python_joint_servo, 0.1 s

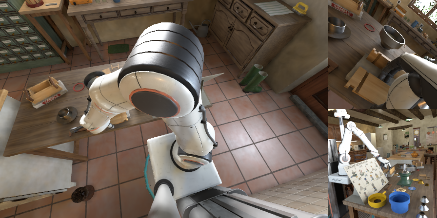R joints -61 13 130 -78 38 106, 385 376 47, 0 1 -100, 100 5 0, 75, tips 21 16 177, 34 111 178, 9 113 177, -14 60 80, -31 59 72. Torso joints 451. Base. Camera 3 140 739, 46 -13 -88, -27 -96 0
arm.servo_j([-1.062, 0.235, 2.275, -1.358, 0.670, 1.854])
arm.gripper.move(0.075)
arm.move_thumb(0.021, 0.016, 0.177)
arm.move_index(0.034, 0.111, 0.178)
arm.move_middle(0.009, 0.113, 0.177)
arm.move_ring(-0.014, 0.060, 0.080)
arm.move_little(-0.031, 0.059, 0.072)
torso.move(0.451)
base.move(0.000, 0.000, 0.000)

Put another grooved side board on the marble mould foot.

arm.servo_j([-1.061, 0.236, 2.275, -1.356, 0.668, 1.852])
arm.move_middle(0.010, 0.113, 0.178)
arm.move_little(-0.032, 0.059, 0.072)
